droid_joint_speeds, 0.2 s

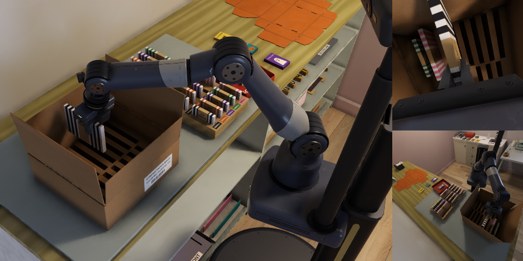R joints -25 49 46 -10 73 41, 650 232 192, 25 -6 -97, -25 -97 0, 14. Torso joints 582. Base. Camera 66 1012 1121, 23 -68 -70, -93 -37 6

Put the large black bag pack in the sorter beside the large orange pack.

[0.20, -0.36, 0.04, 0.05, 0.29, -0.25, 0.91, 0.000, 0.000, 0.000, 0.00]
